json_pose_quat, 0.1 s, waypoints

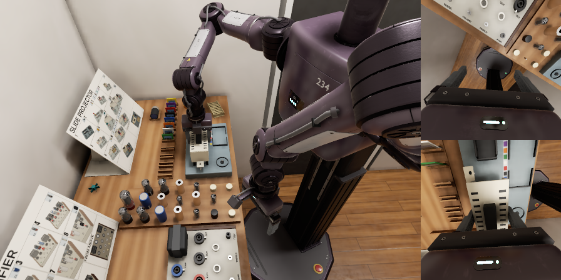R 332 -306 126, 0 0 -100, -93 35 0, 70. L 306 96 197, 0 0 -100, 8 -100 0, 110. Base. Camera 540 369 864, -24 -64 -73, -92 40 -4
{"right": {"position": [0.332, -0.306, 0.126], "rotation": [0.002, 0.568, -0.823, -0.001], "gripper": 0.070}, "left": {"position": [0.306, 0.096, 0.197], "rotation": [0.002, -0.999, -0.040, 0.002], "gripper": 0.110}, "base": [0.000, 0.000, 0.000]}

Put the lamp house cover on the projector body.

{"right": {"position": [0.332, -0.305, 0.124], "rotation": [0.000, 0.569, -0.822, 0.000], "gripper": 0.058}, "left": {"position": [0.305, 0.097, 0.197], "rotation": [0.001, -0.999, -0.033, 0.001]}}
